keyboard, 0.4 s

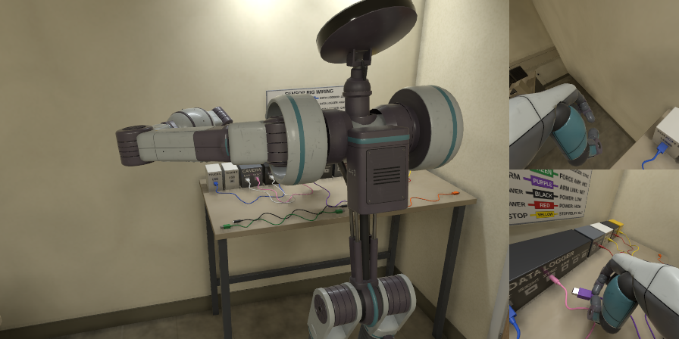R 260 740 1815, -14 97 22, 86 1 51, 0, tips 24 46 133, 28 66 136, 9 54 85. L -262 598 1659, 1 97 26, 100 1 -5, 4, tips 24 -41 133, 27 -76 136, 8 -54 93. Base. Camera 817, -1 36 93, 100 2 0

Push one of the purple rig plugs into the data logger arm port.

R> d23 f12 w35 e13
